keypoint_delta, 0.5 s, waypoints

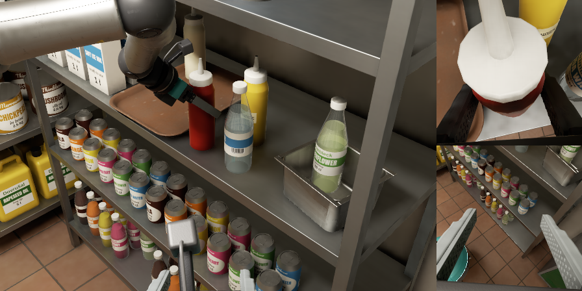R -17 449 355, 3 58 82, 100 -3 -2, 80. L -30 585 954, 58 71 41, 59 -1 -81, 60. Camera 693, 0 59 81, 100 0 0

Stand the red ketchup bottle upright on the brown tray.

R499500499 L461462551495499519490499504
